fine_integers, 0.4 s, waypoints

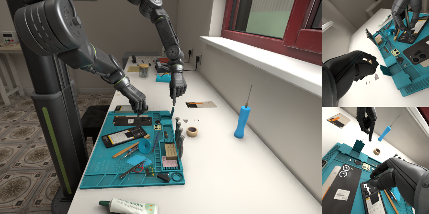R 278 -162 834, 0 6 -100, 95 -32 -2, 3, tips 12 31 104, 20 47 106, 5 48 105, -8 34 52, -18 34 47. L 434 -71 845, -6 0 -100, -13 99 1, 0, tips 28 -65 79, 24 -89 104, 5 -33 54, -8 -32 49, -18 -31 46. Base. Camera 324 -808 1180, 6 89 -45, 100 -6 2
27778,-16214,83355,-25138,-18044,-464,296,1245,3149,10392,2007,4653,10554,545,4756,10523,-795,3447,5170,-1816,3354,4674,43416,-7057,84524,1949,-30792,-103,0,2769,-6517,7911,2361,-8915,10421,463,-3338,5369,-790,-3174,4938,-1823,-3130,4621,0,0,0

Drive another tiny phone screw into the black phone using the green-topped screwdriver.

27740,-16190,83394,-23706,-19836,-402,0,1295,3562,10268,2023,4483,10551,536,4640,10490,-797,3453,5161,-1797,3356,4667,43398,-7077,84521,1948,-30787,-89,0,2774,-6530,7892,2399,-9231,10228,460,-3340,5360,-791,-3177,4930,-1807,-3134,4612,-5,-7,2
